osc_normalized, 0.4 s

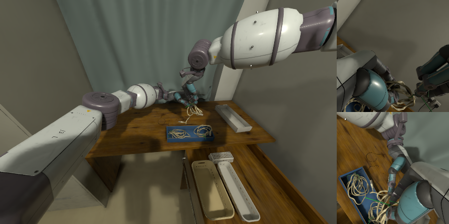R 726 -140 436, -13 -35 -93, 89 38 -27, 0, tips 21 43 153, 24 73 155, 9 54 87. L 780 -135 377, -83 -52 -21, -52 85 -8, 0, tips 23 -51 151, 30 -67 153, 6 -67 151. Base. Head 0 36. Camera 174 0 750, 81 0 -58, 0 -100 0

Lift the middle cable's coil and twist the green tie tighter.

[0.000, 0.000, 0.000, 0.000, 0.000, 0.000, 0.71, -0.002, 0.007, -0.001, 0.002, 0.000, -0.007, 0.000, -0.009, 0.028, 0.000, 0.000, 0.000, 0.000, 0.000, 0.000, 1.00, 0.000, 0.000, 0.000, 0.000, 0.000, 0.000, 0.000, 0.000, 0.000, 0.000, 0.000, 0.000, 0.000, 0.000]
